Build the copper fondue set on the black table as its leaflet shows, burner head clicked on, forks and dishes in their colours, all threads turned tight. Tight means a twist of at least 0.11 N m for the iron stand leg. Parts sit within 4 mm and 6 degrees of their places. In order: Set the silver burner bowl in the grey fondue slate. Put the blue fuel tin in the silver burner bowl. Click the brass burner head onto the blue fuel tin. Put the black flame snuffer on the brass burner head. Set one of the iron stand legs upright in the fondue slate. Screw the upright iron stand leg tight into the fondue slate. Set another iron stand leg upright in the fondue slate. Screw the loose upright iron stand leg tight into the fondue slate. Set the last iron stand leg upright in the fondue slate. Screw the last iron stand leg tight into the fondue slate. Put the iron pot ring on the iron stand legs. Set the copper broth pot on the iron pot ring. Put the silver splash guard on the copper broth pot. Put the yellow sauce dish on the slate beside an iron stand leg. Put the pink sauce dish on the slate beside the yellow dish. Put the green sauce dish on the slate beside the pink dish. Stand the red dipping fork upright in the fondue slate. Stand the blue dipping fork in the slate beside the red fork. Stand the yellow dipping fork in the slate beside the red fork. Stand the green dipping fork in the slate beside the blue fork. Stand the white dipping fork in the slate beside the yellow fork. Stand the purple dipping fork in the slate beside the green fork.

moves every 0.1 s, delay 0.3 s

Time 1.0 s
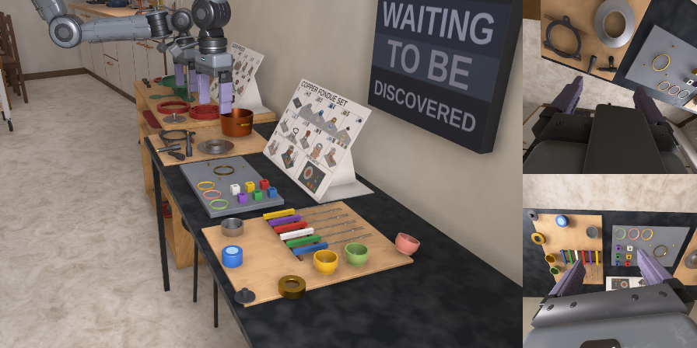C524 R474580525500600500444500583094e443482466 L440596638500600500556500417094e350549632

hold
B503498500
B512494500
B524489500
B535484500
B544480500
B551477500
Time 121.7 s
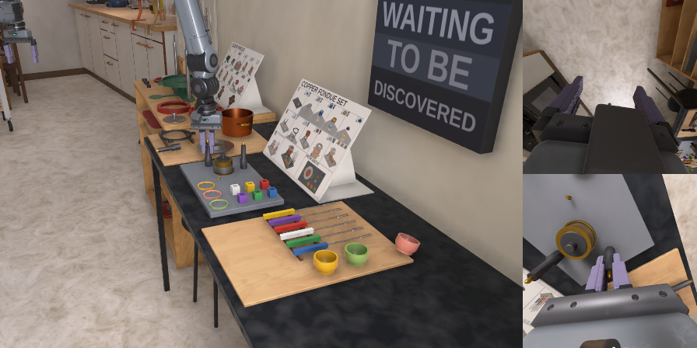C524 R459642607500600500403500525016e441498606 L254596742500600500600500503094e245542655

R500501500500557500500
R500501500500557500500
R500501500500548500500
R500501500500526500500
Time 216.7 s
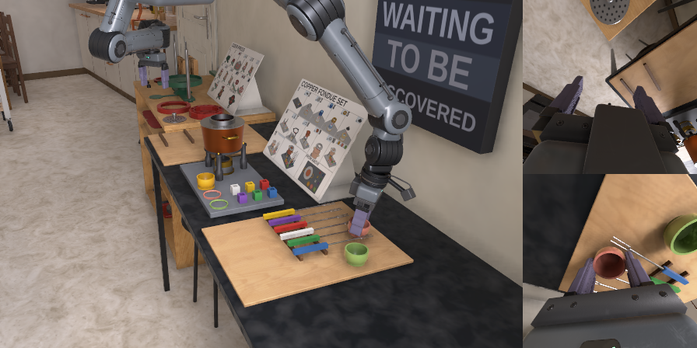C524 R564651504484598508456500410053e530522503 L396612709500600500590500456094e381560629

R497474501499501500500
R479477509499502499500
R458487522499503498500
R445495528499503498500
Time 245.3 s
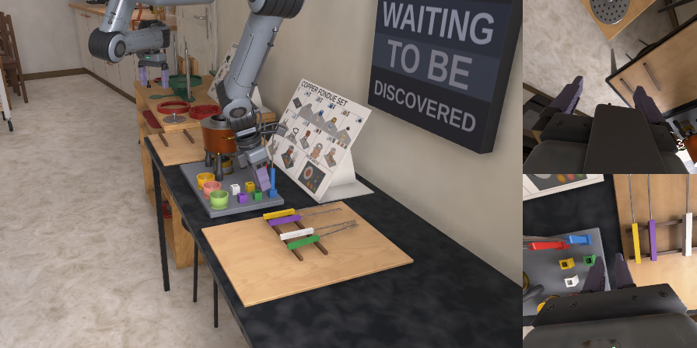C524 R506638533519598509539501408022e515507487 L397613709500600500590500456094e381560629

R514498488490500523500
R516499491489500523500
R520499494489501524500e500541513
R521500497489501524500
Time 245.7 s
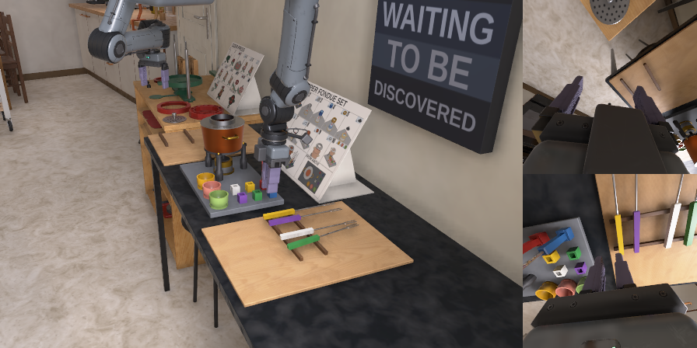C524 R510637526485599494540501408022e523503490 L396612709500600500590500456094e380560629

R514507499492500519500
R500516499495500512500
R495515498
R498506499499500502500
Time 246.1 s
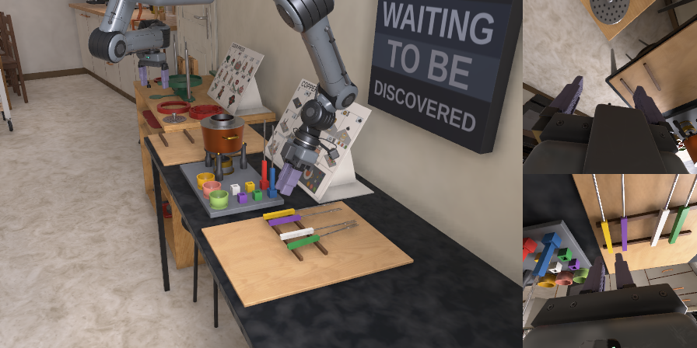C524 R518637524455587481539500408022e523522497 L397612709500600500590500456094e381560629

hold
hold
hold
hold
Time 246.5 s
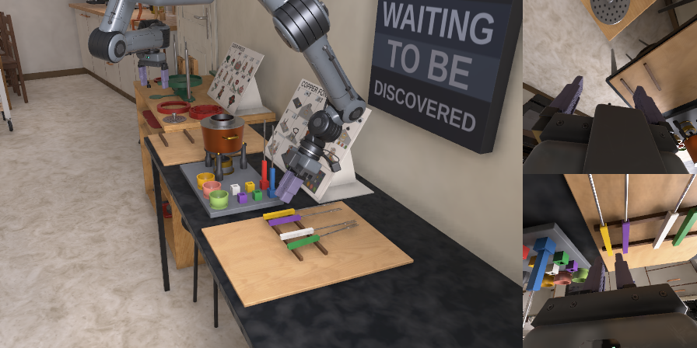C524 R516641524450584479539500408022e523527501 L396612709500600500590500456094e381560629

hold
R499510501500501500500
R498519501
R498521501
R499518500
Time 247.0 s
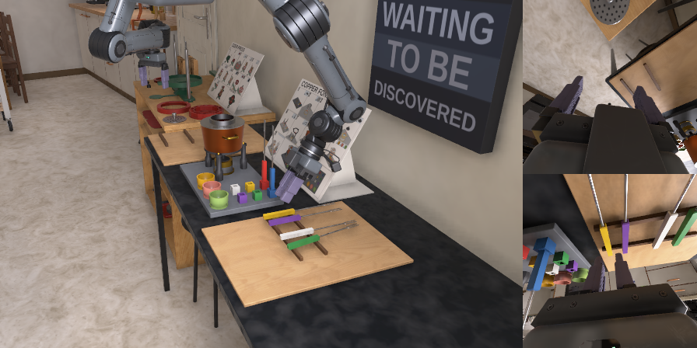C524 R516642524450584479539500408022e523529501 L396612709500600500590500456094e381560629

R499516499
R499514499500500499484
R500509500
R500503500
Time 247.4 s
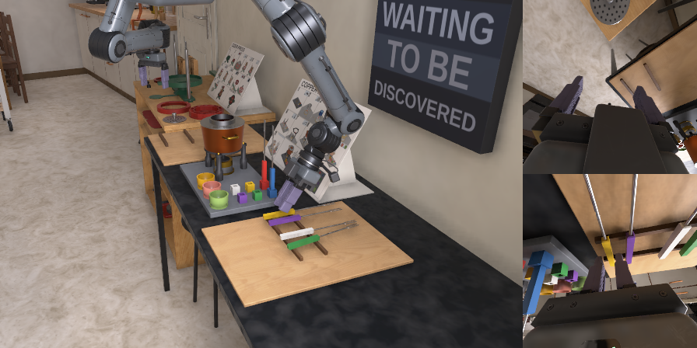C524 R515650524449584479538501408022e521535505 L396612709500600500590500456094e381560629

hold
hold
hold
R500498501
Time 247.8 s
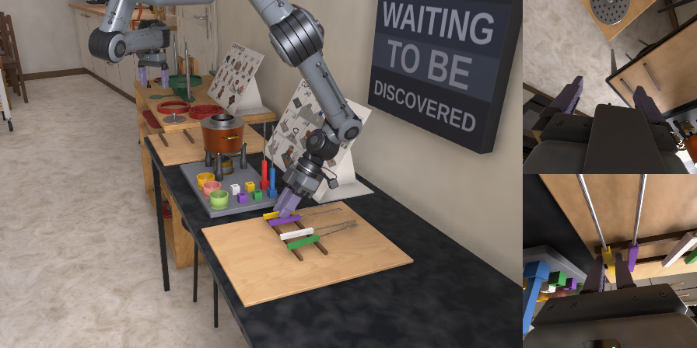C524 R515654524450584479538500408020e521536506 L396612709500600500590500456094e381560629

R498487502501500498500
R495477503502501494500
R488477505506501486500
R481480511510502480500
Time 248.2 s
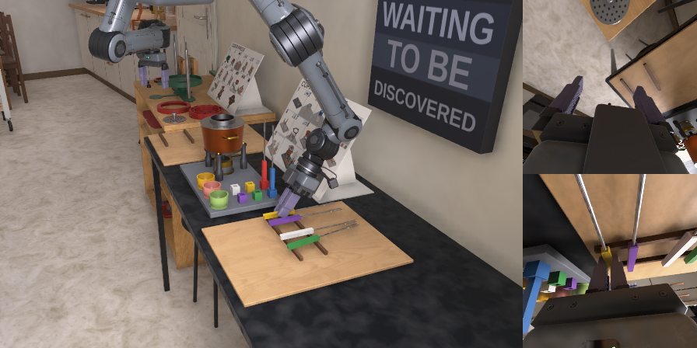C524 R515653524451585480538500408010e521534504 L396612709500600500590500456094e381560629

R478481515512502478500
R480481515512502478500
R482482514511502479500
R483483514510502480500
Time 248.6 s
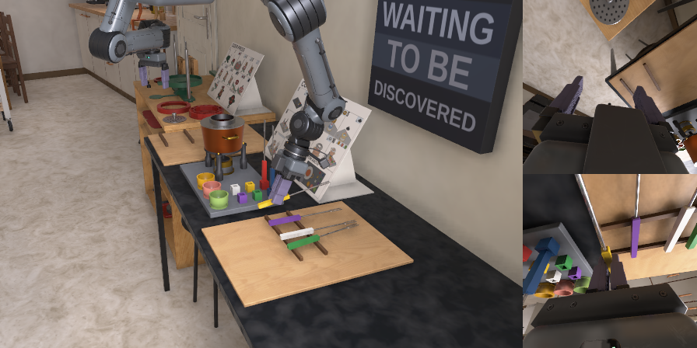C524 R509643527471595489537501407010e520513491 L396612709500600500590500456094e381560629

R484484514510502481500
R485484513510502481500
R486486514510502479500
R487488519510502477500e446532485
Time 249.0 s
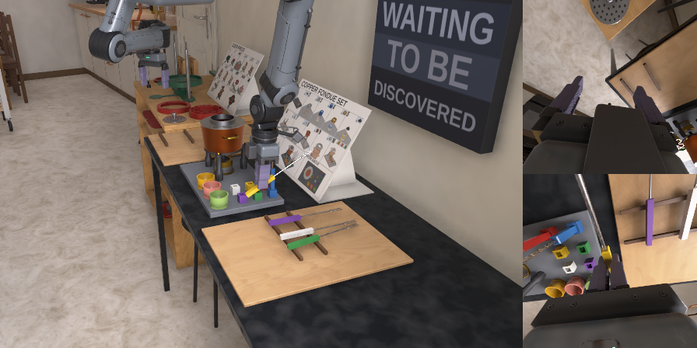C524 R501635534501600505535505406010e520502488 L396612709500600500590500456094e381560629

R487490523511502475500
R489492529512501472500
R492495536513501470500
R497503536511501474500
